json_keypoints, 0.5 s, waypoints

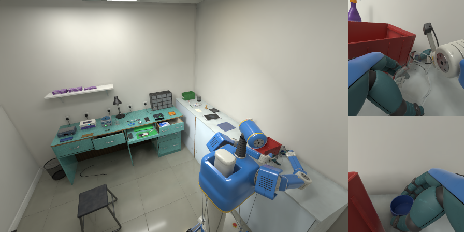R 799 5 920, 26 72 -64, 94 -33 0, 42, tips 15 18 124, 21 74 125, 4 76 125. L 571 -54 962, 62 -54 -57, -66 -75 -1, 61, tips 15 -9 125, 21 -84 125, 4 -85 125. Base. Camera -756 -513 2043, 42 78 -47, 87 -49 -4
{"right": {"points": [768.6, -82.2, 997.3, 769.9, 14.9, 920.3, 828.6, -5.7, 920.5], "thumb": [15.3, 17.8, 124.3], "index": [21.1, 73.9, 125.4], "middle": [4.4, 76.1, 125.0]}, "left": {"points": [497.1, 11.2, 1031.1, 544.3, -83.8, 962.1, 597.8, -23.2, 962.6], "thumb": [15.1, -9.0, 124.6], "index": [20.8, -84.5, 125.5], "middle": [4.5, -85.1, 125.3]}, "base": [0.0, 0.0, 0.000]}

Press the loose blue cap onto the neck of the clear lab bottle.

{"right": {"points": [760.8, -95.0, 1012.5, 770.6, -0.8, 935.4, 813.1, -16.1, 935.4], "thumb": [16.2, 36.7, 120.8], "index": [21.1, 61.2, 122.5], "middle": [4.4, 68.9, 123.9]}, "left": {"points": [498.2, 10.4, 1032.1, 549.6, -79.0, 962.5, 593.2, -29.7, 962.5], "thumb": [18.4, -53.4, 112.6], "index": [20.0, -54.6, 119.5], "middle": [4.3, -67.2, 121.3]}, "base": [0.0, 0.7, 0.000]}
